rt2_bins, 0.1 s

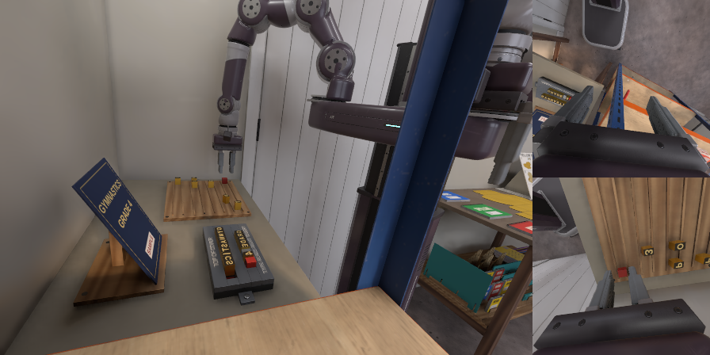R 267 -426 918, 0 2 -100, 95 -31 -1, 28. L 269 207 1112, 0 0 -100, 0 100 0, 94. Base. Camera 672 307 1166, -60 -74 -30, -79 60 11

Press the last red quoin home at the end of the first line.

0 128 128 128 128 128 128 179 128 128 128 128 128 128 0 128 128 128
